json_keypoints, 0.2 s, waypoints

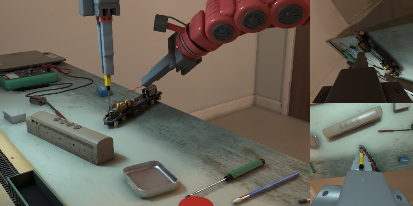R 656 -188 970, 0 0 -100, -23 -97 0, 10. L 527 -247 909, 23 -75 -62, 45 65 -61, 0. Camera 991 447 1140, -54 -78 -32, -82 58 -3
{"right": {"points": [655.5, -188.7, 1089.8, 659.0, -173.7, 969.8, 652.1, -202.7, 969.7]}, "left": {"points": [499.7, -157.2, 983.7, 531.7, -240.4, 902.8, 522.8, -253.4, 915.1]}}

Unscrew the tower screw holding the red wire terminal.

{"right": {"points": [654.5, -189.1, 1087.4, 656.7, -178.7, 967.4, 652.4, -198.8, 967.4]}, "left": {"points": [499.8, -157.4, 981.2, 531.8, -239.9, 899.5, 522.7, -253.3, 912.0]}}
